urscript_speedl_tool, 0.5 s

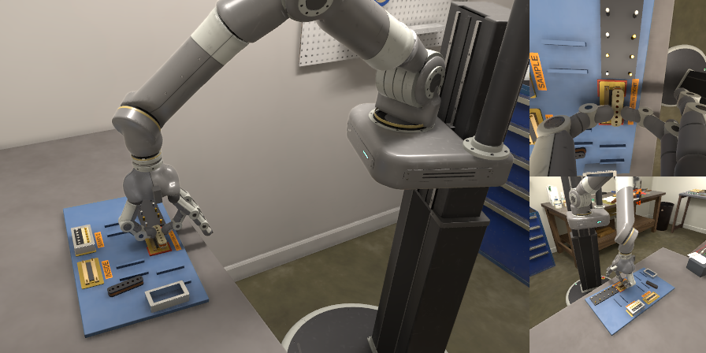R -207 653 852, 6 100 2, 91 -6 41, 10, tips 0 -19 158, 30 101 174, 0 15 160, -30 100 174. Base. Camera 1566, 2 51 86, 100 -4 0

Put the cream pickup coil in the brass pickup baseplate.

speedl(in_tool([0.000, 0.000, -0.001, 0.00, 0.00, 0.00]), a=5)
rq_move(231)
set_thumb([0.000, -0.012, 0.003])
set_index([0.000, 0.001, 0.000])
set_middle([0.000, 0.014, 0.005])
set_ring([0.000, 0.001, 0.000])
set_base([0.000, 0.000, 0.000])
